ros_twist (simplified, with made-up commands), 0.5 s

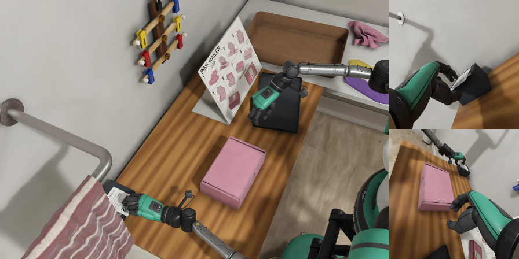R 510 -249 170, 4 8 -100, 51 86 9, 30, tips 15 24 124, 24 69 125, 7 69 125, -10 40 66, -21 39 60. L 778 264 81, 74 24 -63, -65 -2 -76, 35, tips 15 -22 124, 23 -72 126, 6 -72 126, -10 -40 66, -22 -39 60. Base. Camera 290 599 1195, 32 -53 -79, -87 -48 -4

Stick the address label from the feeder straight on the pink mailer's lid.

right_twist: {linear: {x: 0.000, y: 0.000, z: 0.000}, angular: {x: 0.00, y: 0.00, z: 0.00}}
right_gripper: {position: 0.030}
right_thumb: {thumb_x: 0.000, thumb_y: 0.000, thumb_z: 0.000}
right_index: {index_x: 0.000, index_y: 0.000, index_z: 0.000}
right_middle: {middle_x: 0.000, middle_y: 0.000, middle_z: 0.000}
right_ring: {ring_x: 0.000, ring_y: 0.000, ring_z: 0.000}
right_little: {little_x: 0.000, little_y: 0.000, little_z: 0.000}
left_twist: {linear: {x: 0.022, y: 0.001, z: -0.001}, angular: {x: 0.00, y: 0.00, z: 0.00}}
left_gripper: {position: 0.036}
left_thumb: {thumb_x: 0.000, thumb_y: 0.000, thumb_z: 0.000}
left_index: {index_x: 0.000, index_y: 0.000, index_z: 0.000}
left_middle: {middle_x: 0.000, middle_y: 0.000, middle_z: 0.000}
left_ring: {ring_x: 0.000, ring_y: 0.000, ring_z: 0.000}
left_little: {little_x: 0.000, little_y: 0.000, little_z: 0.000}
cmd_vel: {linear: {x: 0.000, y: 0.000}, angular: {z: 0.000}}
